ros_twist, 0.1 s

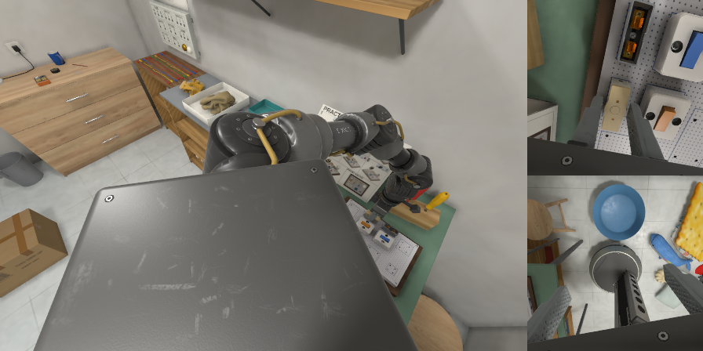R 310 -399 545, 0 0 -100, -64 -76 0, 110. L 577 368 72, 0 0 -100, -82 -57 0, 30. Base. Head 80 52. Camera 64 75 822, 11 60 -79, 98 -17 0

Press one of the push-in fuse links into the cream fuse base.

right_twist: {linear: {x: 0.000, y: 0.000, z: 0.000}, angular: {x: 0.00, y: 0.00, z: 0.00}}
right_gripper: {position: 0.110}
left_twist: {linear: {x: 0.000, y: 0.000, z: 0.000}, angular: {x: 0.00, y: 0.00, z: 0.00}}
left_gripper: {position: 0.039}
cmd_vel: {linear: {x: 0.000, y: 0.000}, angular: {z: 0.00}}
head: {pan: 0.00, tilt: 0.00}
